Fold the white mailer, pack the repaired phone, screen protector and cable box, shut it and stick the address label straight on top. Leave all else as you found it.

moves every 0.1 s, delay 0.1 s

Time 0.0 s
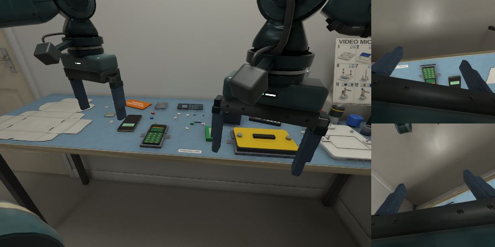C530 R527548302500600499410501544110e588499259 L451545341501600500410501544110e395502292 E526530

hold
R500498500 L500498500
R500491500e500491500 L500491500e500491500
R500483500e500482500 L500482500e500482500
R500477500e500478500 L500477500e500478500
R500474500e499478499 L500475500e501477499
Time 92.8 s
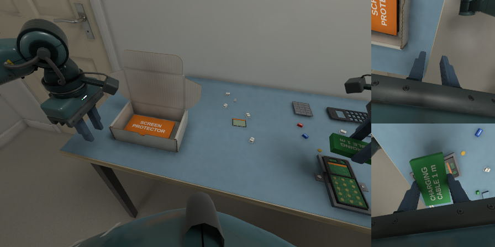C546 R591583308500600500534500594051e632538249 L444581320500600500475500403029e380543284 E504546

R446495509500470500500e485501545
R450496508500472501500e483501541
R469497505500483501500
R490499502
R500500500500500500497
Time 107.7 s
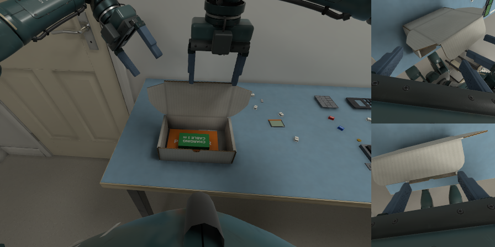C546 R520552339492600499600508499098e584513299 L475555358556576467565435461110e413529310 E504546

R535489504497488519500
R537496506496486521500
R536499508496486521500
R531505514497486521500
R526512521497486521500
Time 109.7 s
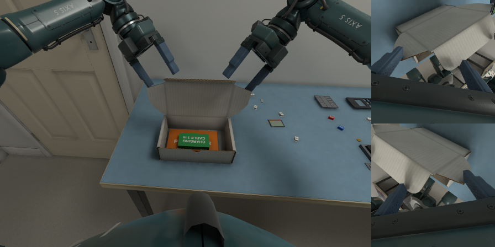C546 R533567348447581474571559539104e597537297 L486563351549581468566441454105e413532310 E504546

R497508493507493487495e498489500 L502507492509507511496
R499507494508494487500e500487500 L500506494509505512500e502488499
R500507496507498489484 L499506496508502510483
R502507497505501492500 L497506498506500507500
R505507497503503494484 L495507497503497505484
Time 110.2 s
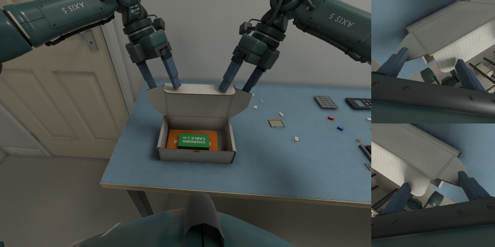C546 R533571345466592481578539549081e597533297 L486567348532592478573462443080e414527310 E504546

R504506497502508496500 L497505497502492504500
R502506496501513497490 L499503495501488503491
R500506495500516499500 L501502494500484500500
R498505495498518501488 L503502494499482498490
R496504495497518504500 L505502494497484495500
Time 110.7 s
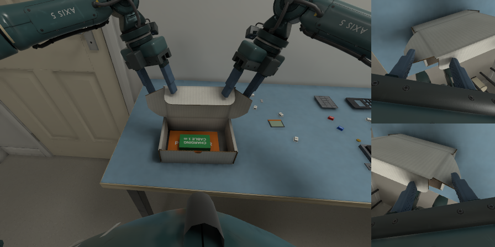C546 R533572343464593490588537530061e602533293 L486568346534593487585463462060e408527307 E504546

R495503496497516507486 L506502494497486493487
R494503496497512511500 L508503494496489489500
R494503496498508513492 L508503495496493487492
R495502497498503511500 L507502496497498489500
R496502498498499509500 L505502497498502491500
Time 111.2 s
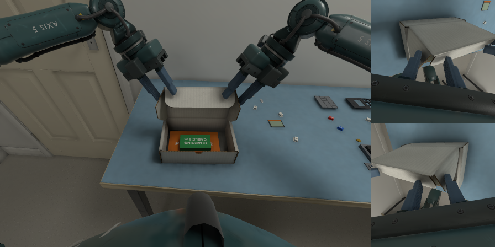C546 R530572340446584495583554513044e609538288 L489569343553584489582446479043e401532303 E504546

R496502497499496508500 L503502497499505492500
R497503495500493508503 L502503495499507492503
R497505491501489506500 L502504490500511493500
R498508486503487504503 L501507485503514495500
R498511482506486502500 L501510481506515497500
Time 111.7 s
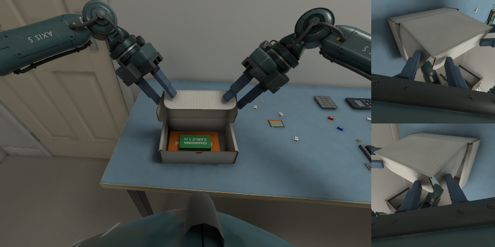C546 R530573336438578487573563527051e611542286 L488570339560578481571438467047e398536302 E504546

R498514479508486499500 L501513479508515499505
R498517480510487497500 L501517479511515501500
R498520480513488496500 L500520479513513502500
R498522481515490495500 L500522481515511503500e492500494
R498523484515492494503 L500526483515509505500
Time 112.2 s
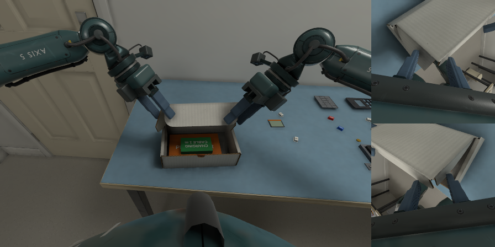C546 R530583324447585494567546558050e616545281 L488578328553584489561453436053e393537298 E504546

R499522489514494493500 L500527486515507506500
R500520492514496494500 L500527490514506505500
R500519494513497495500e505501493 L501526492513504505500
R500516496511498496500e505499494 L501518495512503504500
R500509498507499497500 L500510497507502502500
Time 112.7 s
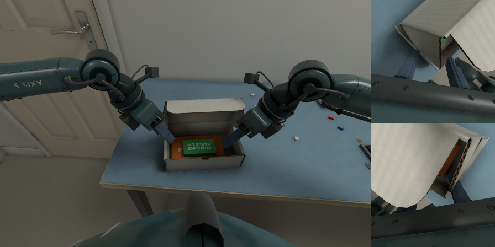C546 R529593320455589510567525570053e619546277 L487589323545589506559475423052e391538296 E504546

R500502500502500499512 L499503499502500500513
R503496500 L497496500500500500500
R507490498500500500517 L494490500500501500514
R512478497 L489478500
R516466497500498499500 L480469500499499501500
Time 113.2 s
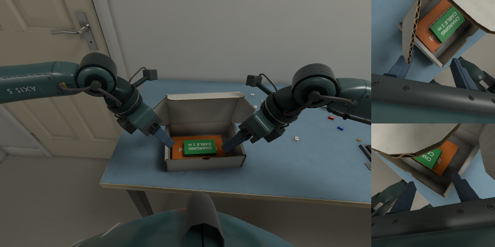C546 R532588319456589512567523571070e621544274 L484585322545589507559477422071e388536294 E504546

R512458498503492494500 L465475504497494504500
R505455499506486488500 L453488511494490506500
R499454501508483484500 L452495524493488507500
R495456503508483484484 L461498536493487508500
R482468508508483485500 L478500545493488509500e517490519
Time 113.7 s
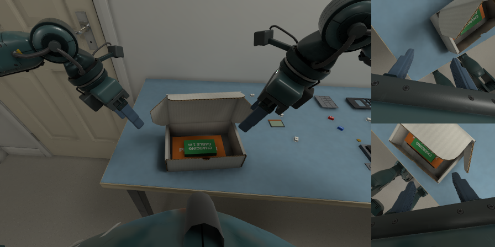C546 R535564320473595514550501587068e616531281 L463577332534594505574477437071e382533287 E504546

R469482514508483484500e458472535 L492503552493488509529
R461494518508483484500 L500504555494487509500
R459500518508483485500 L506506553494487509500
R458503518508483485500 L517509547494487508500
R460503517507484486500 L529512539494487508500
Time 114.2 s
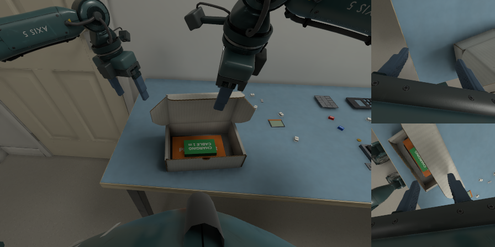C546 R512560330498597525512476596054e588519299 L465580362518598497591483462100e404529305 E504546

R476502510505490492500 L540516521494488509500
R493501503 L549518503494488509500
L552518492495487509500
L551519488495487508500
L550518488494488508500
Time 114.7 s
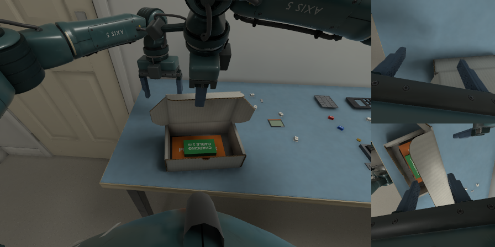C546 R508560331501596528505472596054e580517301 L489588362504599488598494484100e433532315 E504546

R500500500 L547516488494489507500
L529510492497493504500
L509503498
hold
L500500500500500500500
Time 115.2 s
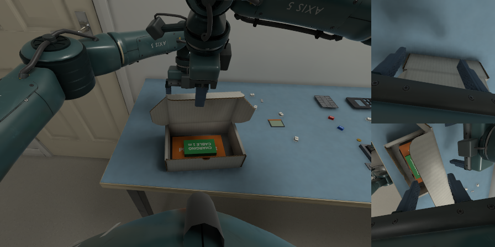C546 R508560331501596528505472596054e581517301 L502593359499599483600500495100e449535316 E504546

hold
R502498500500500500540 L497499501500500500505
R508487500499501500540 L481495503
R515477501498503501540 L466489504500501499500
R518483502493509506534 L460485504501502493500
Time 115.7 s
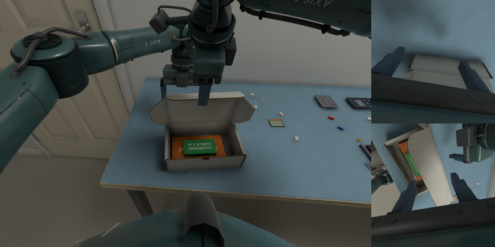C546 R512555332501597526507474596075e583515300 L494591360499599483600500494105e442533316 E504546

R518495502488515510500 L463482502501503487500
R518502503486518511500 L468478497501504483500
R518503503485518512500 L473472491502505482500
R518504502485517512500 L479468485502504482500
R518503503486518512500 L483466482502504483500
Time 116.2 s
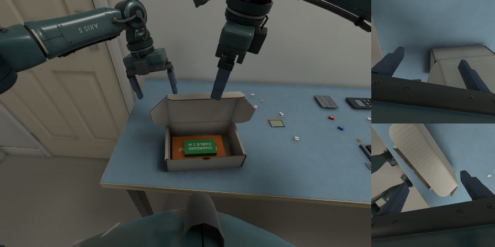C546 R522555333484599503540504591100e593522297 L477577357528595486594470487105e412531309 E504546

R518503504486518511500 L487465479502505483500
R518503504485518511500 L493465476502505482500e465497478
R517502504485518512500 L507471473502504482500e473502482
R517502504486518512500 L520479470501504483500e482506487
R518502505486518511500 L528493473501503488500
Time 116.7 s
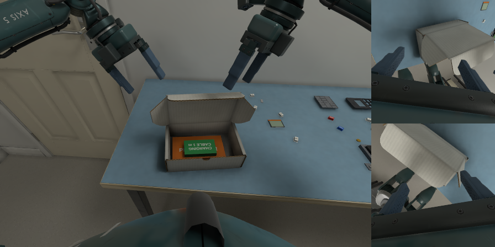C546 R532556335461591486564538567100e603530292 L478560343556581486578442477105e394532299 E504546

R518503505486518511500 L531505478501502493500
R515505505486518512500 L526510486
R512510505486517512500 L517511493
R505516504489513509500 L508507498
R497522502493509506500 L502503499
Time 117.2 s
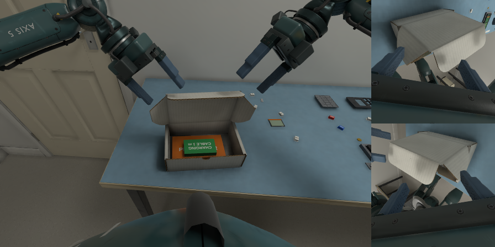C546 R538560338438576480569565531100e610538286 L489563336561578486574438475105e395534300 E504546

R493522501496505503500e503507497
R493517500e500503500
R496508500e499503501
R499503500
hold
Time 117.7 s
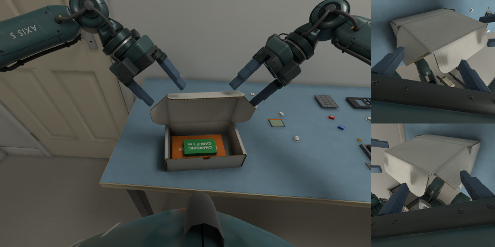C546 R536567338435573480569568526100e611541286 L489563336561578486574438475105e395534300 E504546

hold
R498503500501499498489 L501506499499500502489
R496507499501498496478 L501511498500500504479
R496508498501498493500 L501511497501500506500
R497507497502499492474 L501508497502499508476
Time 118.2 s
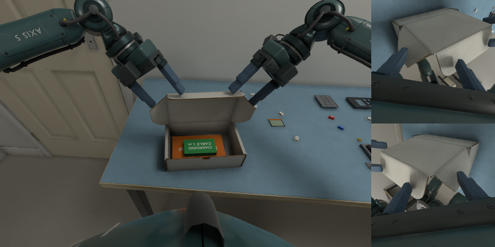C546 R535570337441578480573562529075e610540287 L489567335555582486578443475080e397534301 E504546

R499507498502500495500 L501506498502498506500
R500506499500501499481 L500505498500497503485
R499505499499504501500 L501504498499495500500
R497504499499505502492 L503504499499492498490
R497504500499504502500 L505503499499492496500
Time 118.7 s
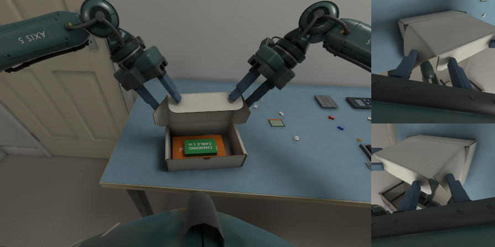C546 R534572336441579483574562526048e611540287 L490569334554583491581445481053e396533301 E504546

R497503501499503501497 L504503501498493494493
R497503501499502501500 L504503501498496494500
R497502501499500503500 L503503501499498495497
R497502500498498504500 L504502500499501495500
R497502500498498504500 L503502500499503494500
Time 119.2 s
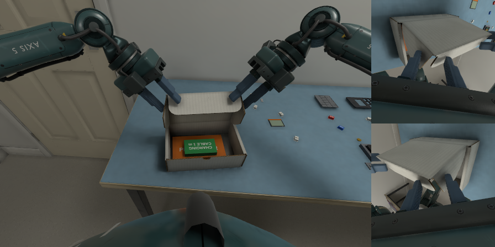C546 R533572337437576483572565524045e611542286 L492569334563577493576437487045e393536299 E504546

hold
R497502500500499501500 L503503501
hold
hold
hold
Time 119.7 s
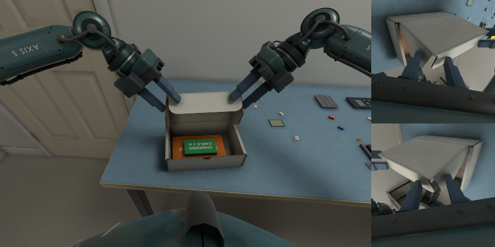C546 R533572336436575482571567524045e611542286 L492569334565575491574434486044e393537298 E504546

R497502500499497503497 L504503500499505495497
R497502499498494505496 L505503499498510490500
R498503499499493505508 L505503499499510491500
R499503497500493503503 L504503497500509495503
R500505491502490502500 L504504491502512498500
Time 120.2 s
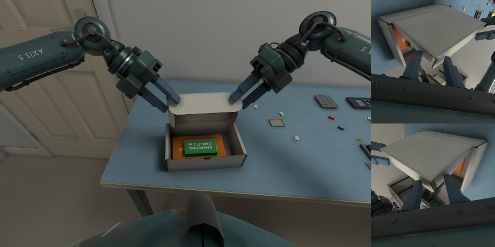C546 R533572335434570474563571531047e610544287 L492569332570568480564427476045e394542298 E504546

R500506486505487501500 L503506486505515499500
R501509482508485500500 L504509482509515501500
R501512479511485498503 L504511479512515503503
R501516478514487497500 L503515478514513505500
R501519479516489496500 L503517480516511506500
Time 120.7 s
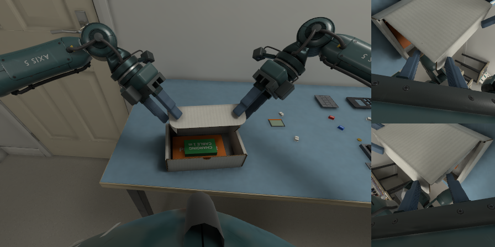C546 R534578325444578474555559559050e613545284 L493576322560577478559439447048e394542299 E504546

R501520482517491495500 L503519482518508507500
R500521484518494495500 L503519484519506507500
R500522487518496496500 L502520487518504506500
R500521490516497497500 L502519490516502505500e501496500
R499519493514497497500 L502517493515502505500e500497501
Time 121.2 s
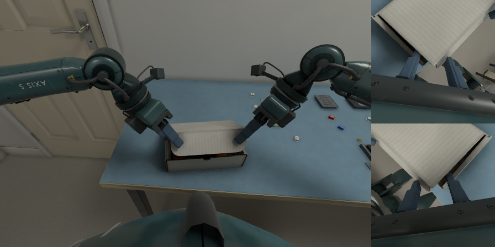C546 R535588318452588494553534578051e620547275 L493586315549587499561465429048e393541298 E504546

R499517494513498498500 L502515495513502504500e502500502
R499511497507499499500 L502508497508502502500e503501502
R499504498502499500500 L502502499503501500500e502501501
hold
hold
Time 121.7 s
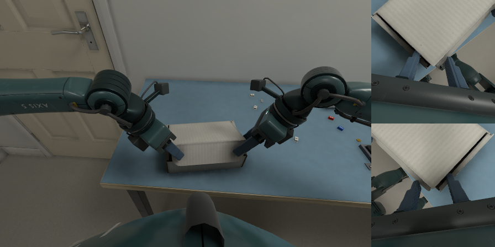C546 R535593317454589504552523582050e622548272 L493591314545589509561477424048e394541298 E504546

hold
R502497499500500500512 L498495500500501499513
R505491499500500500518 L495489500501501499519
R512478499 L489477499
R517466500500498499500 L480469498499499501500
R512458500504493494500 L464475498496494503500
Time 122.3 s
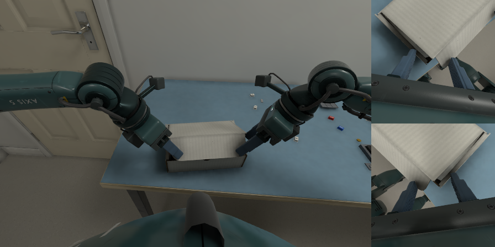C546 R539586316454589504552523582069e624544269 L489583313545589509561477424067e389537294 E504546

R505456500508487489500 L451488502494489506500
R500455501510485486500 L450495515492486507500
R495457502510484485486e483471524 L457497529492485508500e491494488
R482467506510484486500 L471501542492486508500e506493507
R468481509510485486500 L484504550492486508500e518494522
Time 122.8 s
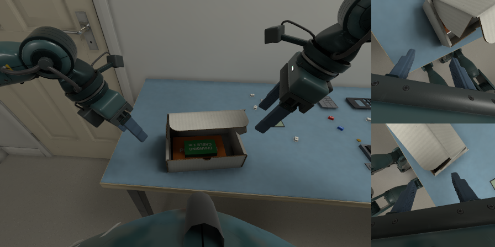C546 R540562317473596510531499595062e616531281 L466578322533594507579477443067e382534286 E504546

R460493512510485486500 L493505554492486508500
R457500512510484486500 L499505554493486508533
R455503512510484486500 L510508549493485509500
R459503511510486487500 L523513541493485508500
R476501507507491492500 L537516525494486508500
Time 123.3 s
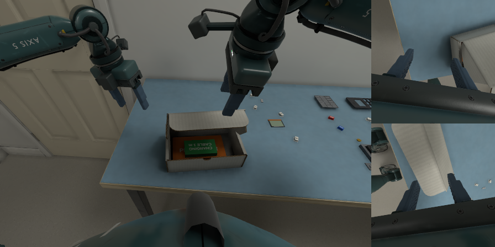C546 R517560324495597524498476597055e589522299 L466581350518598498594482470081e402532304 E504546

R493500502 L547518508494486508500
L553518499494486508500
L552518495493486508500
L551518494493485508500
L547517494494487507500
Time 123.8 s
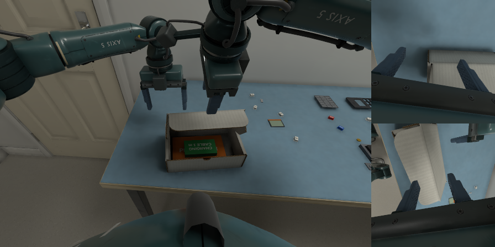C546 R513560325498596528492472596055e587521300 L492590352505599487600495498100e432535315 E504546

L529510496496492504500
L510503499
hold
hold
R500514502 L500509498
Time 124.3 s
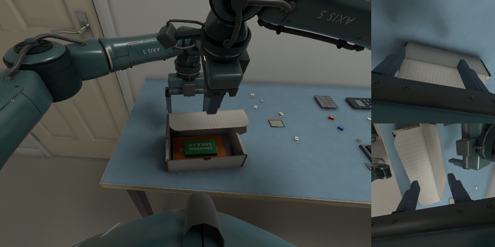C546 R513560325498596528492472596055e587521300 L503594351501598482600500508100e441536316 E504546

R500527503 L500517496
R500526502 L501518493
R500519500 L501514490
R500516497 L500507492
R501517496500500500494
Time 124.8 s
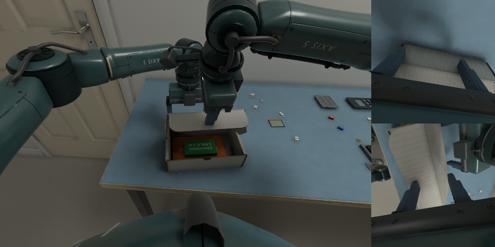C546 R513572325498596528492472596054e588527301 L503601347501599483600500508100e439540316 E504546

R501519495
R501520495500500500492
R501521496
R501522496500500500495
R500520497504500500500
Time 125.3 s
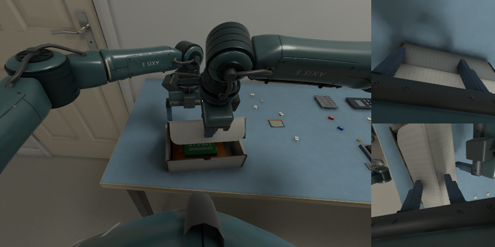C546 R513581322498596527492472596040e589533301 L503601347501599483600500508100e439540316 E504546

R500518498508500500497
R500512499508500501500
R500508500506500501500
hold
hold
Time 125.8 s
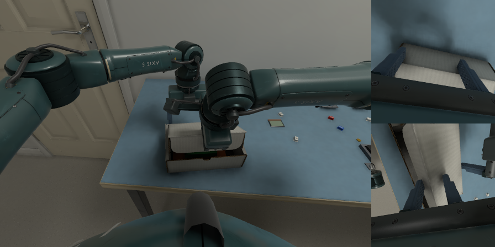C546 R513587320497592538492462592037e590535301 L503601348501599483600500508100e439540316 E504546

hold
R500504501503501500500
R501507500505501500500
R501508500506500501500
R500508500507500501503
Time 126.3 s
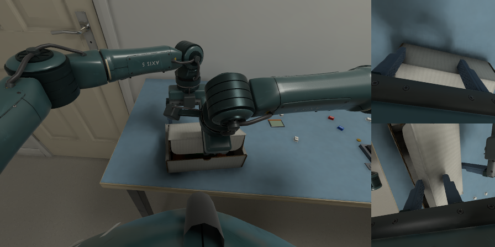C546 R514589320497590543493457590037e591537300 L503601348501599483600500508100e439540316 E504546

R500509499507500500500
R500508499506500500500e499501500
R500507499504500500500
R500506498502500500505
R501507496494500500500
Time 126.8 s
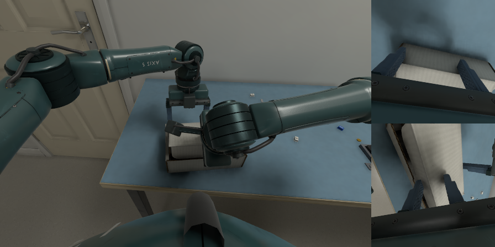C546 R514593318496586551493449585045e590538301 L503601347501599483600500508100e439540316 E504546

R501507494486500499514
R501509492483500499500
R500510492484500499500
R500510494485500499500
R500509496488500499500
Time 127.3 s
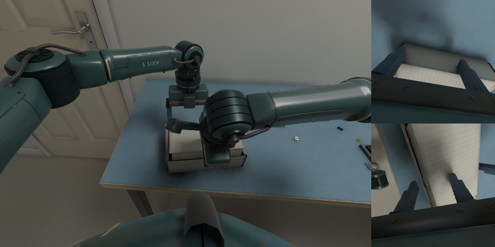C546 R514597315497596529492470595060e590540300 L503601347501598483600500508100e439540316 E504546

R500509497493500499500
R500508498
R500506499
hold
hold
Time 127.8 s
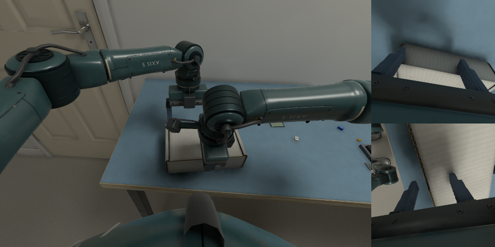C546 R514600314498598521492479597060e590542300 L503601347501598483600500508100e439540316 E504546

hold
B500499501
R501501499499501500500 L501500500500501500500 B500497504
R501501499499502500500 L503500501500502500500 B500495508
R501501499500503500500 L504500501500502500500 B500493512
R501501499500503500500 L504501500500503500500 B500490516
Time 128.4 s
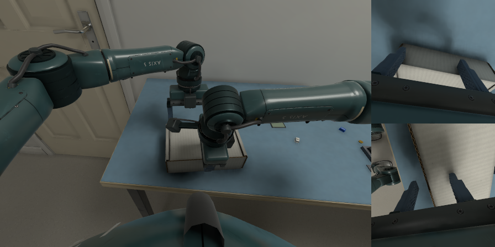C546 R514601314499598521495479598060e590542301 L504601347501598483600500506100e441540316 E504546

R501501499499504500500 L505501500500504500500 B500488518
R501501498499504500500 L505500500500504500500 B500487519
R501501498500504500500 L505500500500504500500 B500487520
R501501499500504500500 L505500500500504500500 B501488520
R500501499499504500500 L505500500500504500500 B501489518
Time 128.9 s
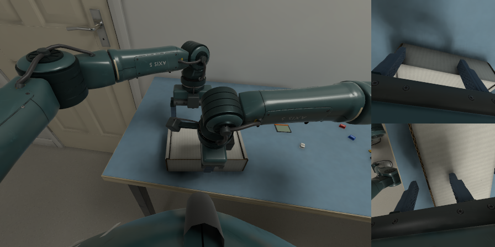C546 R514601313500598521501479598060e589542301 L507601347500598483600500498100e444540316 E504546

R500501499499503500500 L504500500500503500500 B500490515
R500500500500502500500 L503500500500502500500 B500492512
R500500500500502500500 L502500500500501500500 B500495509
R500501500 L501500500500501500500
L500500500
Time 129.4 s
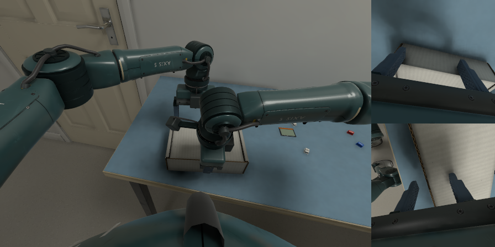C546 R514601313501598521506479598060e589542301 L508601347499598483600500494100e446540316 E504546

hold
hold
R500493500500500500500 L500493503
R500484500 L500484507
R500472500 L501473506
R503464500500500500503 L498467503500502500500
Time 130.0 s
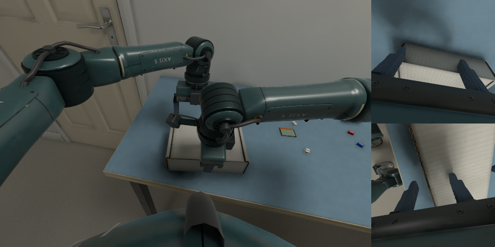C546 R514596313501598521506479598060e589539301 L508597349499598483600500494100e447537316 E504546

R517461500 L485475495501512499500
R531464501500501501500 L470489488501523498500
R536473504498508506500 L464495485501528497500
R534483507497516511500 L464495484501528497500
R533491509496520513500 L464496484501528498500
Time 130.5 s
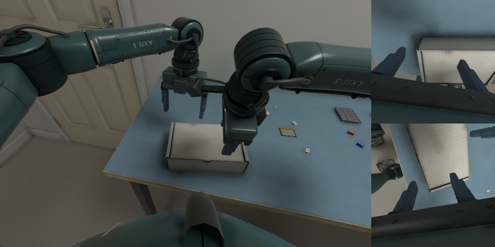C546 R528578314496598519516481597063e605533291 L495587344497599486592497460100e429532315 E504546

R532495511496521514500 L464496484501529498500
R532498512496521514500 L464496484501529497500
R531500513496521514500 L465496484501528497500
R532500514496522515500 L464495484501528498500
R532500513496521515500 L465495484501528498500
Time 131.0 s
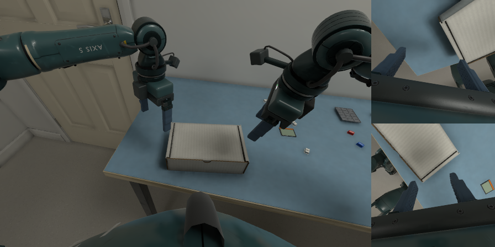C546 R547576321475595517560501580063e623538272 L473584335496600493553496415100e407532307 E504546

R532500513496521514500 L465495484501529498500
R532500514496521514500 L464496484501529498500
R532500514496521515500 L464496484501528497500
R532500514496521515500 L465495484501528497500
R532499514496521514500 L465495484501528498500
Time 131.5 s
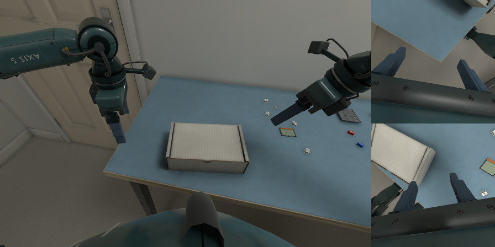C546 R563576328459588523581524553063e631541255 L455582327498600498506498400100e387533292 E504546

R532499515496521514500 L468496485501527498500
R533499515496522514500 L480498491501517499500
R533499515496522514500
R534500515496521515500 L500500500
R534499515497521515500
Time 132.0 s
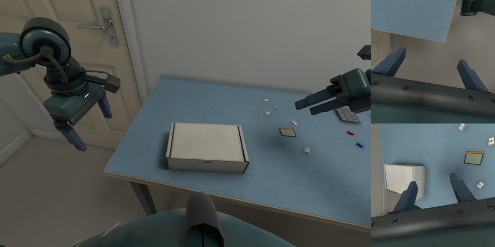C546 R583575337447576537584553510063e633541245 L444581322500600501475500403100e380534283 E504546

R533499515497521514500
R534499515496521514500
R534499515496521515500
R534500515496522515500
R535500515496522515500
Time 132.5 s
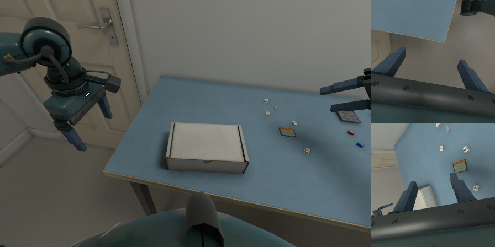C546 R602575345446564555562574474063e634541240 L444581322500600500475500403100e380534284 E504546

R535499515496521514500
R535499515496521514500
R535500515496521515500
R535500515496521515500e500499502
R536499515496522514500e500497504
